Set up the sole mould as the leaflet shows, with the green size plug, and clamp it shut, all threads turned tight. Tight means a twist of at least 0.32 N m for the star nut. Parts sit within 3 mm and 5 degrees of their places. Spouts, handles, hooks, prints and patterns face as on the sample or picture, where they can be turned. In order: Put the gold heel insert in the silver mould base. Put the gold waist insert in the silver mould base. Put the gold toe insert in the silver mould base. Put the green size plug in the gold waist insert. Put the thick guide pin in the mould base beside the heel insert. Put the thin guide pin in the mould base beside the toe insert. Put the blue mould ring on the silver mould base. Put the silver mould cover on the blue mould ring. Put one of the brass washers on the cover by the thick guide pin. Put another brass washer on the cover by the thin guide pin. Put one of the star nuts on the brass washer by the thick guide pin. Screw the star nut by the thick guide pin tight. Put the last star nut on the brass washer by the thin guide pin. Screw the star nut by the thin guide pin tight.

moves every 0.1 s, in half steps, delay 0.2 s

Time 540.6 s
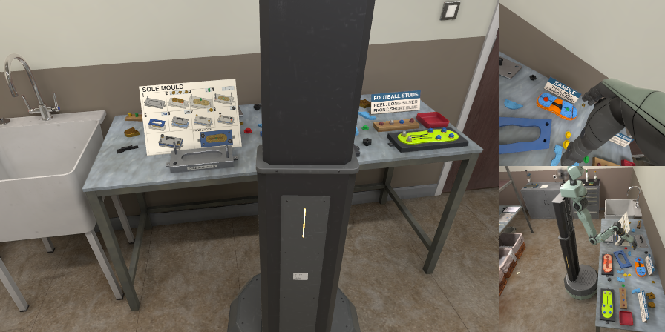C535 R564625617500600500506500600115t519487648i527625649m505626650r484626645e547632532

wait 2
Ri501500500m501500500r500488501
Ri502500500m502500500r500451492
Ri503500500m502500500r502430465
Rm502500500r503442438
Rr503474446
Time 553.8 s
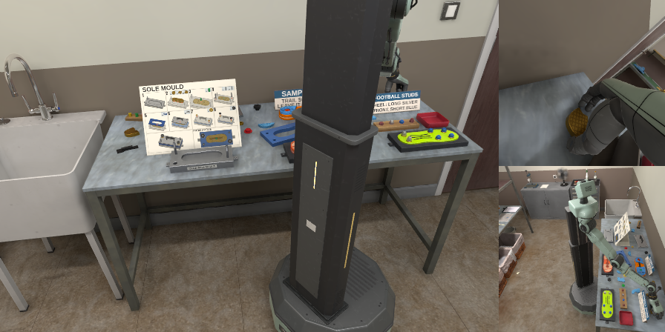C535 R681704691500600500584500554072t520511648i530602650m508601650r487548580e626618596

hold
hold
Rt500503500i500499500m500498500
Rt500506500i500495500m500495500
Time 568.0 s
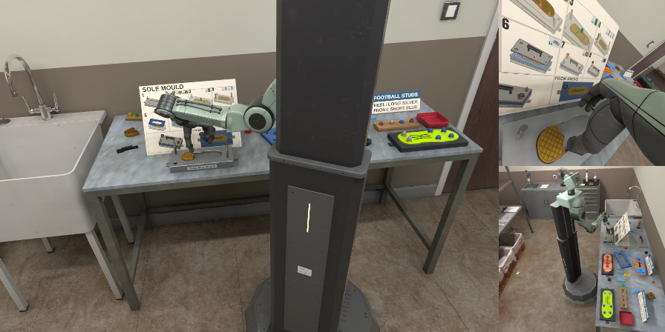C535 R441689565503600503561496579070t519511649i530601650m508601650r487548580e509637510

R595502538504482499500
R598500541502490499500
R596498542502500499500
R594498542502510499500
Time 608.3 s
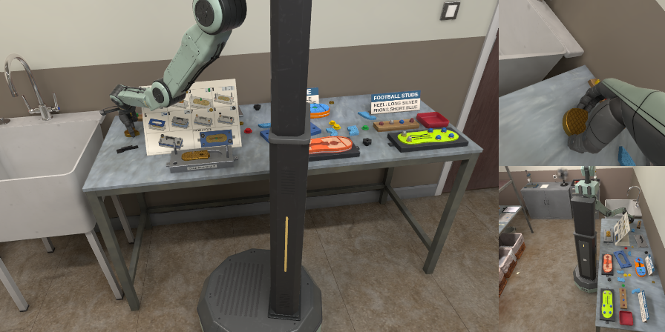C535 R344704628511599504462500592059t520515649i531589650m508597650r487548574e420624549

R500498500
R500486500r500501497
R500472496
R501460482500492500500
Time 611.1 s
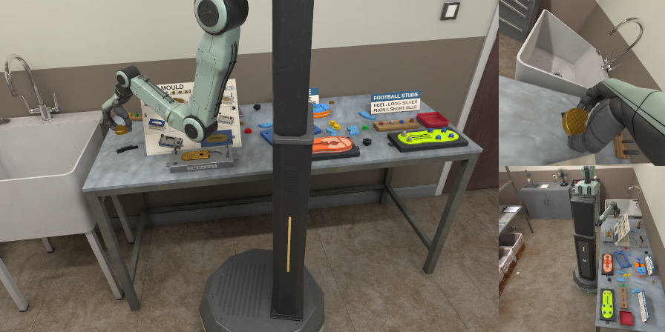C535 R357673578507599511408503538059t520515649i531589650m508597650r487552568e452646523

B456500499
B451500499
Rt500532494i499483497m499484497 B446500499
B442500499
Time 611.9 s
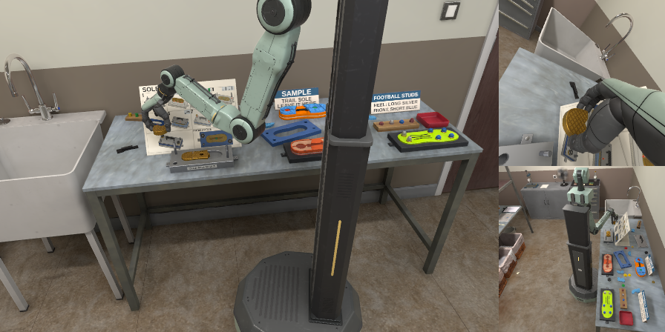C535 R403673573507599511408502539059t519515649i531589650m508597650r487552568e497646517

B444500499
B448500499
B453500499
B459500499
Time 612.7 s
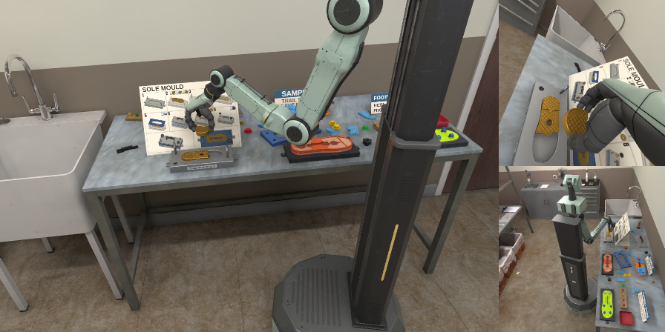C535 R444672568507599511408502539059t519515649i531589650m508597650r487552568e537646512

hold
hold
hold
hold
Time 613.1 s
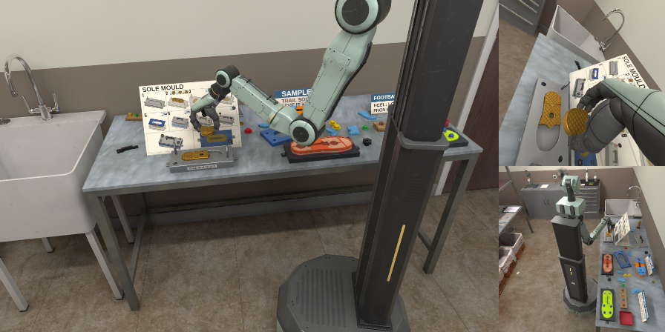C535 R446673568507599511408502539059t519515649i531589650m508597650r487552568e540646511

hold
R502498498500496500500
R502500498500490500500
R502504498500482500500
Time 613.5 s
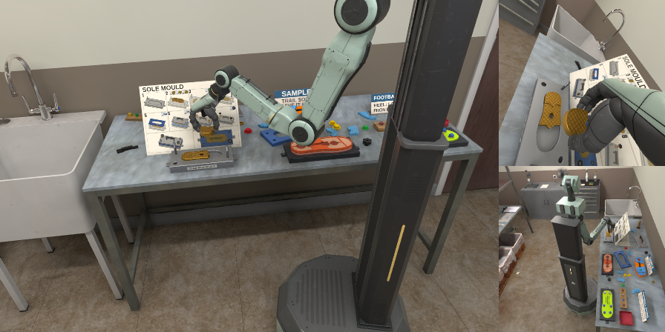C535 R446673568507599511408502538059t519515649i531589650m508597650r487552568e540646511

R504504498500476500500
R506506496500470502500
R506508496500466502500
R506508496500464500500
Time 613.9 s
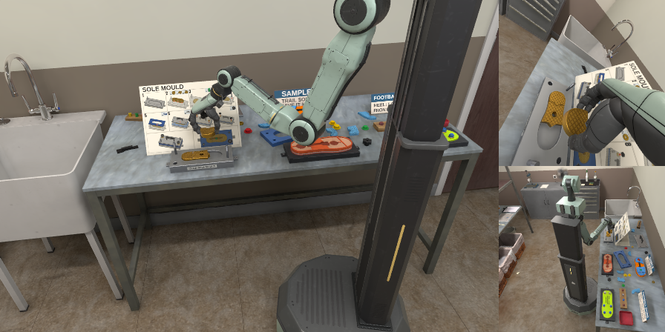C535 R447674567504599512402502521059t519515649i531589650m508597650r487552568e541646512

R504508494498464500500
R504508494498464500500
R506508496500466500500
R506506496500466500500t503532494i498483496
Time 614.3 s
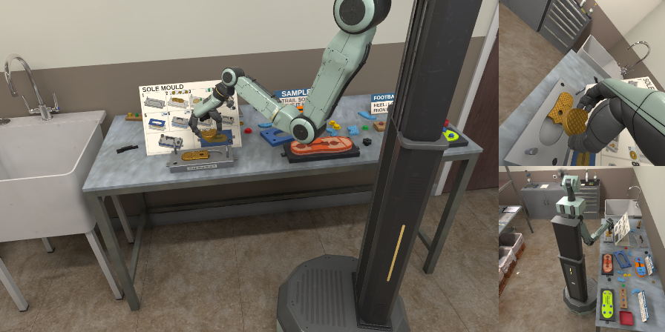C535 R448677566501599512400502493059t519515649i531589650m508597650r487552568e541646515

R506508494498464500500
R504508496498464500500
R504508496500466500500
R506508496500466500500
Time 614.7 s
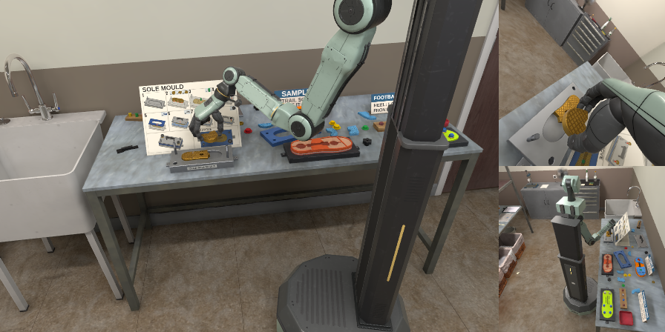C535 R448679565497599512406501466059t520515649i531589650m508597650r487552568e539644518

R506508496498464500500
R504508496498464500500
R504508496500466500500
R504508496500466500500
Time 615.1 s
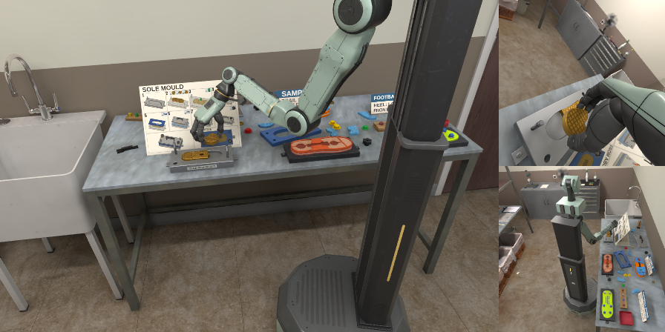C535 R449682564494599510418501442059t520515649i531589650m508597650r487552568e536642523

R506508496498464500500
R506508496498464500500
R506508496500466500500
R504508496500466500500
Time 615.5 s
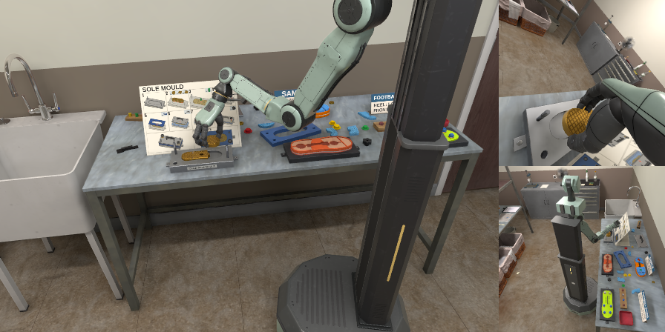C535 R450685563491599508437500422059t520515649i531589650m508597650r487552568e532639527

R504510496500464498500
R504510496500464498500
R504510496500466500500
R504510496500470500500
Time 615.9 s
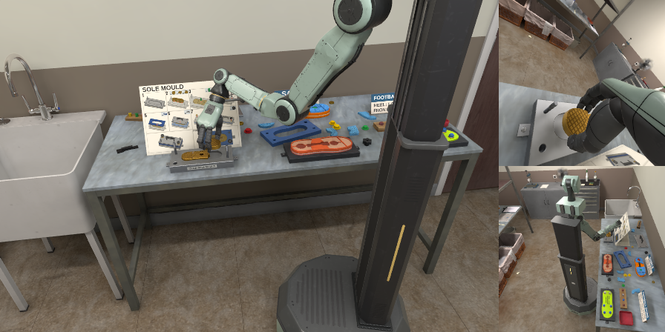C535 R451687562489599505461500408059t520515649i531589650m508597650r487552568e527635531

R504510498500474500500
R504514498500482500500t500532494
R502514498500492498500
R502508498
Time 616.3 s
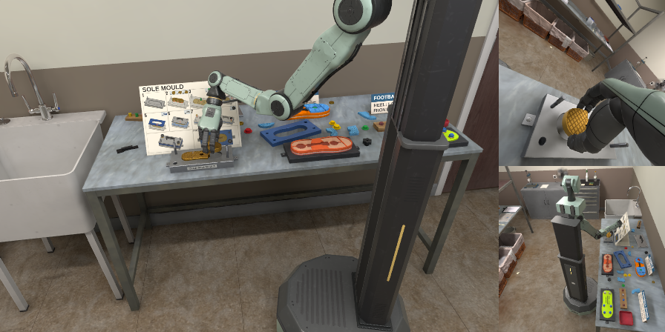C535 R451691561488599503479500402059t520515649i531589650m508597650r487552568e524632533

R500500500500500500500
hold
hold
R500504500498500500500
R498512498496500500500
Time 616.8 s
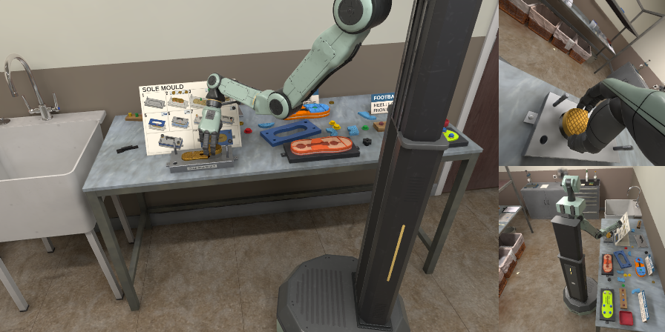C535 R451692561488599502480500402059t519515649i531589650m508597650r487552568e523632534

R498514500
R500512500
R502510500
R500506500
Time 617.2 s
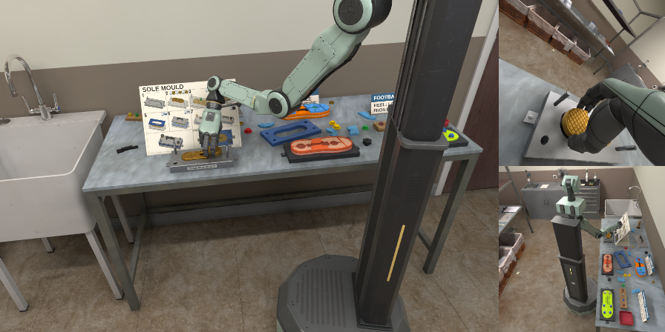C535 R451695561488599500480498402059t519515649i531589650m508597650r487552568e522631535

R500500500
R500498500
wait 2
R500500500t500516498i499491498m500492498
Rt500499500i500499500m500499500
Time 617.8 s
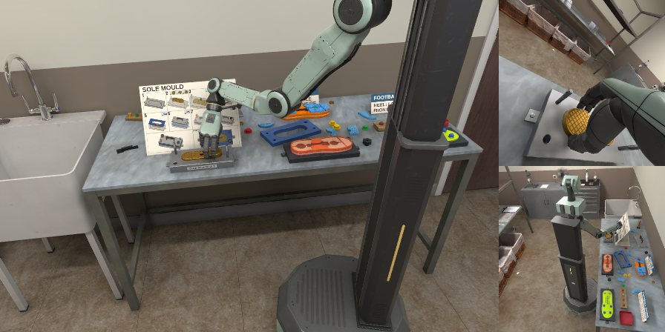C535 R451696561488599500480498402060t519514649i531589650m508597650r487552568e522631535

Ri500501500m500501500
Ri500501500
Rt500501500i500501500m500501500
Rt500499500i500501500m500501500
Rt500496500i500505500m500505500r500500501
Rt500494500i500514500m500508500r500498505
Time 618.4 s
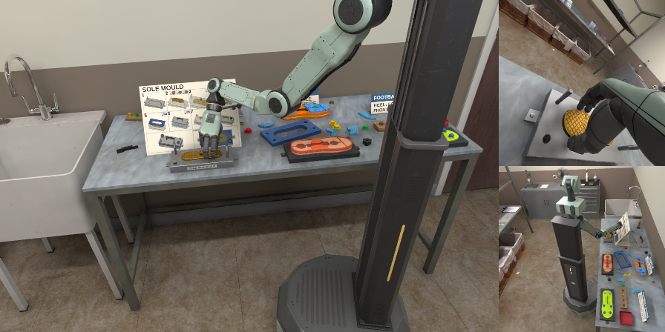C535 R451696561488599500480498402063t519513649i531591650m508598650r487552568e522631535

Rt500493500i500516500m500509500r500499506
Rt500496500i500510500r500499506
Rm500501500r500499506
Rr500498505
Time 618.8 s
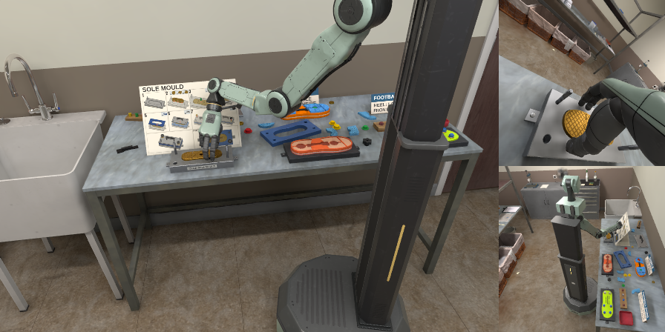C535 R451697561488599500480498402082t519506649i531606650m508608650r487551574e522631535

R500496500r500498504
R500490500
R500484500
R500480498
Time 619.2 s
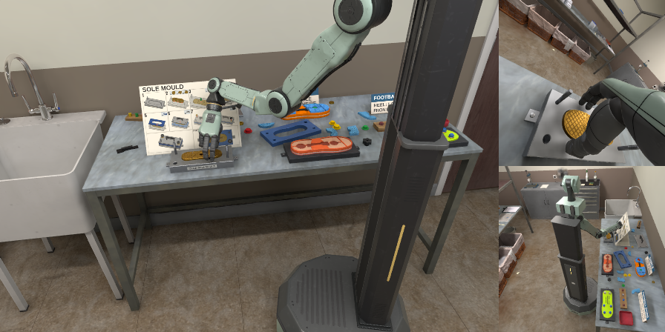C535 R451696561488599501480498402082t519505649i531607650m508607650r487548579e522631535

R500480498
R500482500
R500486500
hold
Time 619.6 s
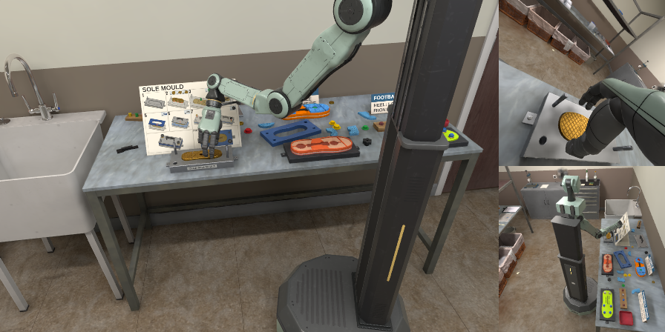C535 R451691561488599501480498402082t519505649i531607650m508607650r487548579e523632534

hold
hold
R502492502500502500500t500503500i500497500m500497500
R504486504500506500500t500507500i500494500m500493500
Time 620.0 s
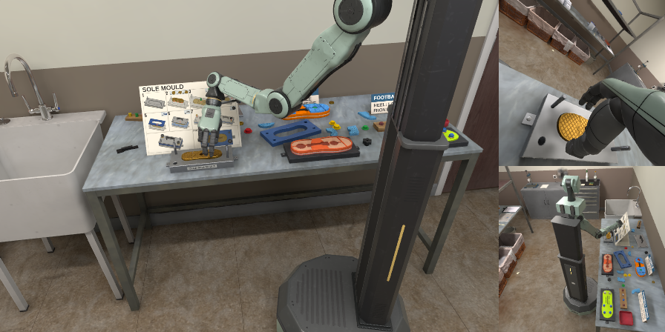C535 R451690561488599500480498402082t519505649i531607650m508607650r487548579e522631534

R508486510500514500500t500510500i500491500m500490500
R513490513500522500500t500511500i500489500m500489500
R517492519498530498500t500510500i500489500m500489500
R519492521498534498500t500510500i500489500m500489500
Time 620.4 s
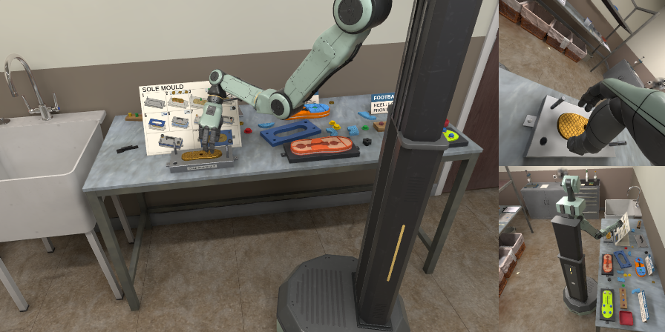C535 R453688563488599502470498405063t519515649i531597650m508597650r487548579e526634534

R519492521500536500500t500509500i500489500m500489500
R517492523500536500500t500509500i500489500m500489500
R519492521500534498500t500509500i500494500m500494500
R519492521500534498500t500501499i499498499m500498499
